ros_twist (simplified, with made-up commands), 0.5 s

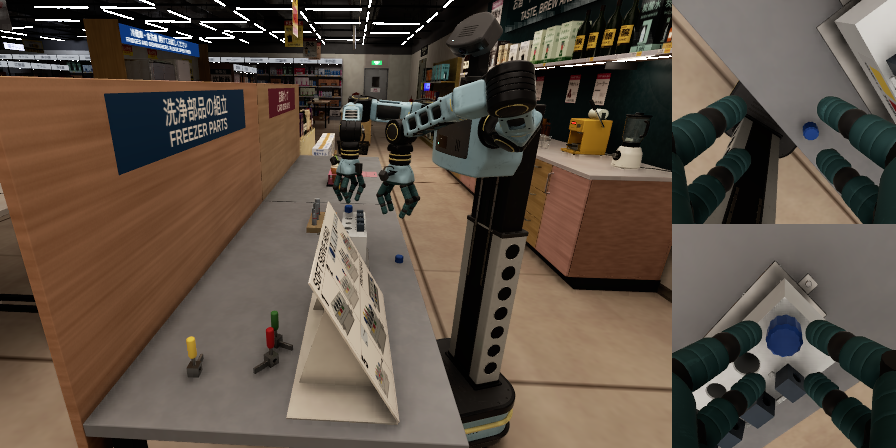R 440 -73 1019, 0 0 -100, -88 -47 0, 24, tips 18 -20 131, 19 20 131, -19 20 131, -19 -20 131. L 367 161 1042, 0 1 -100, 57 -82 -1, 40, tips 19 27 131, 19 -29 131, -19 -29 131, -19 29 131. Base. Camera 806 1121 1375, -25 -91 -34, -97 26 2

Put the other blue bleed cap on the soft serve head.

right_twist: {linear: {x: -0.001, y: -0.004, z: 0.000}, angular: {x: 0.00, y: -0.01, z: 1.90}}
right_gripper: {position: 0.024}
right_thumb: {thumb_x: 0.000, thumb_y: 0.000, thumb_z: 0.000}
right_index: {index_x: 0.000, index_y: 0.000, index_z: 0.000}
right_middle: {middle_x: 0.000, middle_y: 0.000, middle_z: 0.000}
right_ring: {ring_x: 0.000, ring_y: 0.000, ring_z: 0.000}
left_twist: {linear: {x: -0.107, y: -0.157, z: -0.209}, angular: {x: -0.01, y: 0.00, z: 0.66}}
left_gripper: {position: 0.025}
left_thumb: {thumb_x: 0.000, thumb_y: -0.016, thumb_z: -0.002}
left_index: {index_x: 0.000, index_y: 0.012, index_z: -0.004}
left_middle: {middle_x: 0.000, middle_y: 0.012, middle_z: -0.004}
left_ring: {ring_x: 0.000, ring_y: -0.012, ring_z: -0.004}
cmd_vel: {linear: {x: 0.000, y: 0.000}, angular: {z: 0.000}}
